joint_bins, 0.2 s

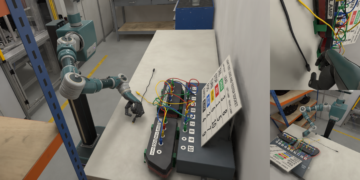R joints 73 59 -109 121 12 -97 60, 466 -323 28, -1 -75 -66, 100 -1 0, 11, tips 18 28 106, 17 66 108, 6 43 74, -10 40 66, -21 39 59. Torso joints 714. Base. Camera 780 -1138 788, -28 79 -55, 96 27 -10

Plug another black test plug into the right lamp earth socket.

128 128 128 127 128 128 128 31 128 128 128 128 128 128 128 128 128 128 128 128 128 128 128 128 128 128 128
